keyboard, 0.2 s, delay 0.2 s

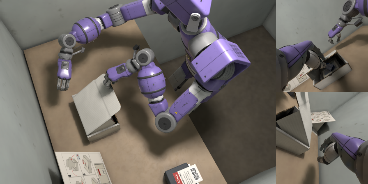R -369 1155 608, -32 89 -32, 17 -28 -94, 24, tips 15 27 124, 21 66 125, 4 66 125, -13 67 122. L -127 1075 583, -29 95 -10, 90 31 31, 8, tips 15 -35 125, 21 -58 125, 4 -58 125, -13 -59 122. Base. Camera 2092, 0 90 44, 100 0 0

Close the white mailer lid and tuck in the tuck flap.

R> d6 f17 s22 e1 l2 L> x1
